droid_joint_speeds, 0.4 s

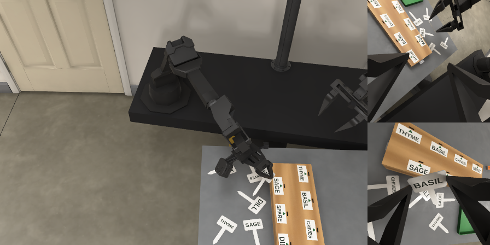R joints 39 29 68 27 56 77, 470 -41 988, 11 58 -81, 72 52 47, 59. L joints 48 -9 97 7 52 -172, 340 128 1123, 36 -55 -75, -65 -73 22, 66. Camera 1144 -118 2039, -61 -16 -78, -20 98 -4

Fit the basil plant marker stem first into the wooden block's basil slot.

[0.00, 0.44, -0.60, 0.96, -0.04, 0.45, 0.26, 0.00, 0.00, 0.00, 0.00, 0.00, 0.00, 0.00]
